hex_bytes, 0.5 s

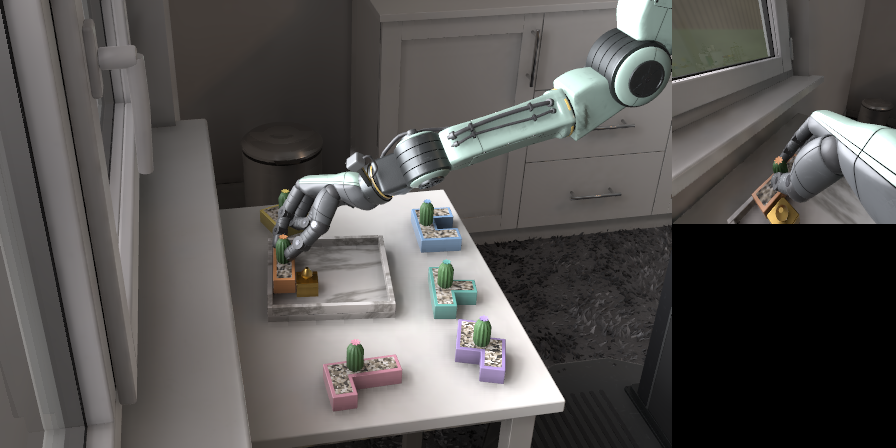R -76 774 1186, -56 75 -36, -53 1 85, 7, tips 19 38 148, 21 75 150, 8 54 76, -13 52 67. Base. Camera 851, 0 53 85, 100 0 0

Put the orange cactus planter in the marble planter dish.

7C080C8608157FE7EAFFF800800800800800800800800800800800800800800800
